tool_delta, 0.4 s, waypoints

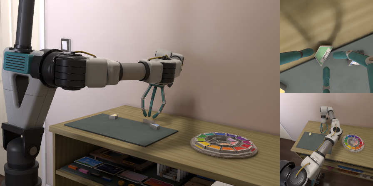R 67 445 1709, -18 96 -19, 2 -19 -98, 42, tips 0 -37 199, 19 11 199, -19 11 200. Base. Camera 494, 1 19 98, 100 -4 0

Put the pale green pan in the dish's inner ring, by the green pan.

R500499523498502500501t500500500i500500500m500500500 B500500500
